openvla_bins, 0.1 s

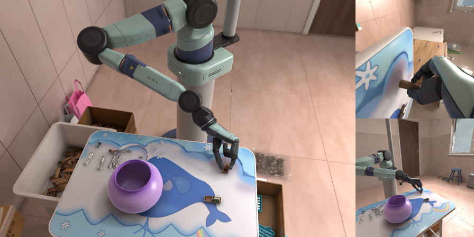R 156 152 905, 0 100 -8, 100 0 1, 4, tips 15 33 124, 15 60 125, 7 44 67, -9 41 58, -21 40 53. Camera 802, 1 -68 -74

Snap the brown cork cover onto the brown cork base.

128 127 125 131 131 129 0 128 128 128 128 128 128 128 128 126 128 129 127 128 128 128
